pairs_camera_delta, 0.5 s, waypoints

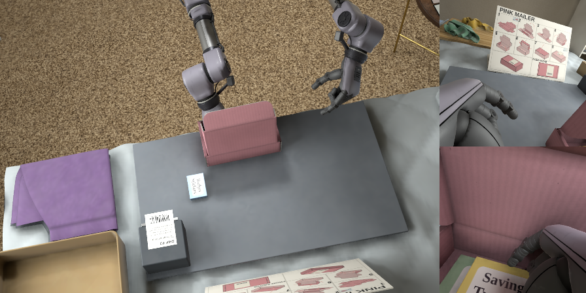R 53 -28 1693, 48 37 80, 9 88 -46, 47, tips 14 4 124, 24 88 126, 5 45 63, -12 43 56, -28 40 51. L 287 -135 1618, -69 48 54, -27 -86 43, 50, tips 15 -2 124, 24 -91 126, 5 -43 75, -11 -40 66, -27 -38 60. Base. Camera 2216, -9 -48 -87

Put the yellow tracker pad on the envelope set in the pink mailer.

R: position x=+0 y=+3 z=+4 rotation rx=-0.1 ry=+0.0 rz=+0.1 grip=+4 thumb thumb_x=+0 thumb_y=-3 thumb_z=+0 index index_x=+0 index_y=+3 index_z=+0 middle middle_x=+0 middle_y=-1 middle_z=+1 ring ring_x=+0 ring_y=+0 ring_z=+0 little little_x=+0 little_y=+0 little_z=+0 | L: position x=+0 y=+0 z=+0 grip=+1 thumb thumb_x=+0 thumb_y=+0 thumb_z=+0 index index_x=+0 index_y=+0 index_z=+0 middle middle_x=+0 middle_y=+0 middle_z=+0 ring ring_x=+0 ring_y=+0 ring_z=+0 little little_x=+0 little_y=+0 little_z=+0 | base forward=+0 left=+0 turn_left=+0.0
